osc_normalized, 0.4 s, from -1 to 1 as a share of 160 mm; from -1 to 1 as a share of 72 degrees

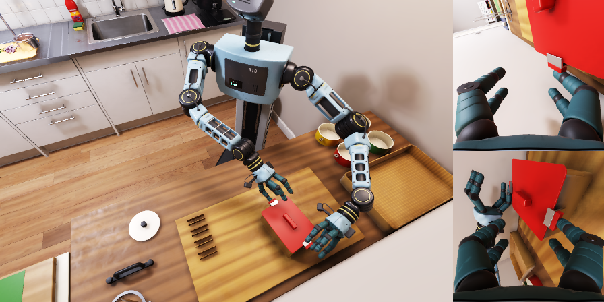R 502 305 948, 28 81 -51, -17 -48 -86, 77, tips 19 -43 131, 19 50 130, -19 43 131, -19 -43 131. L 638 461 954, 83 -43 -34, -16 39 -90, 72, tips 17 45 131, 19 -43 131, -19 -43 131, -19 43 131. Base. Camera 930 281 1706, -56 -26 -79, -41 91 -1

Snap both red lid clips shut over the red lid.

[0.006, 0.003, 0.001, 0.000, 0.000, 0.000, -0.16, 0.000, 0.000, 0.000, 0.000, -0.033, -0.002, 0.000, 0.000, 0.000, 0.000, 0.000, 0.000, -0.003, -0.004, -0.001, 0.000, 0.000, 0.000, -0.23, -0.001, -0.007, -0.001, 0.000, 0.000, 0.000, 0.000, 0.000, 0.000, 0.000, 0.000, 0.000, 0.000, 0.000, 0.000]
